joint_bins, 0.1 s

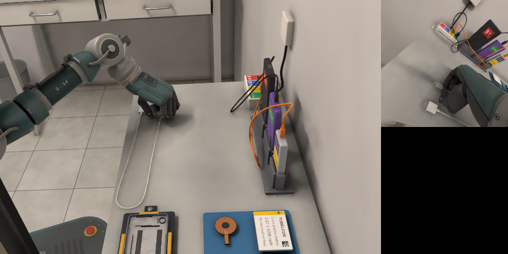R joints -9 13 -25 116 -22 -79 53, 408 -116 -4, 1 0 -100, 91 -42 1, 0, tips 18 38 106, 19 53 107, 6 43 74, -10 41 66, -21 39 60. Torso joints 837. Base. Camera 253 -896 597, 22 75 -63, 94 -33 -6

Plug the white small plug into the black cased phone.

128 128 128 128 128 128 128 1 128 128 128 128 128 128 128 128 127 128 128 126 128 127 128 128 128 128 128
